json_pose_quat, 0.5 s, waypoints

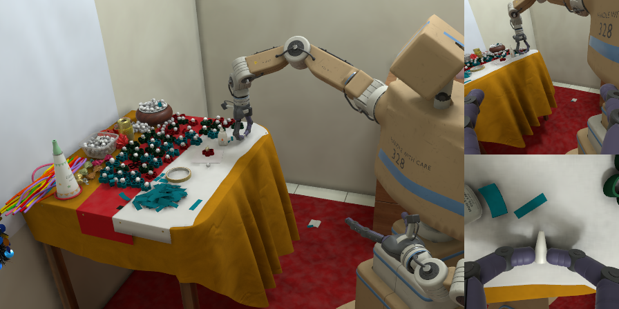R 325 -680 7, 0 -1 -100, -81 -59 0, 9, tips 0 -14 130, 0 12 130. L 305 106 131, -16 -99 -7, -98 16 -13, 126, tips 0 75 146, 0 -74 147. Camera 944 878 869, -30 -82 -49, -92 38 -8
{"right": {"position": [0.325, -0.680, 0.007], "rotation": [0.004, 0.891, -0.454, 0.003], "gripper": 0.009, "thumb": [0.000, -0.014, 0.130], "index": [0.000, 0.012, 0.130]}, "left": {"position": [0.305, 0.106, 0.131], "rotation": [0.490, 0.439, -0.585, 0.475], "gripper": 0.126, "thumb": [0.000, 0.075, 0.146], "index": [0.000, -0.074, 0.147]}}

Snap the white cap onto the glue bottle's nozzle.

{"right": {"position": [0.350, -0.682, 0.081], "rotation": [0.127, 0.885, -0.381, 0.234], "gripper": 0.000, "thumb": [0.000, -0.012, 0.129], "index": [0.000, 0.009, 0.129]}, "left": {"position": [0.304, 0.106, 0.131], "rotation": [0.490, 0.438, -0.585, 0.475]}}
